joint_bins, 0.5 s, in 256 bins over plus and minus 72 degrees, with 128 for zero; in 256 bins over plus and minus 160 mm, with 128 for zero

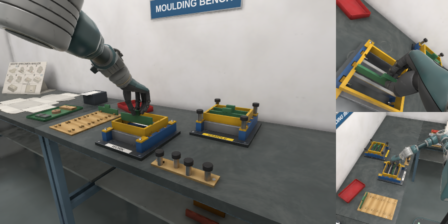R joints 31 75 -56 113 36 -45 56, 494 -308 123, 5 2 -100, 100 -2 5, 6, tips 15 35 124, 21 56 126, 4 57 125, -12 51 121, -28 53 109. Torso joints 790. Base. Camera -40 -820 347, 79 54 -30, 56 -83 -3

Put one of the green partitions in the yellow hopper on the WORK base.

127 128 128 126 129 132 127 0 128 128 128 128 128 128 128 128 128 128 128 128 128 128 128 128 128 128 128
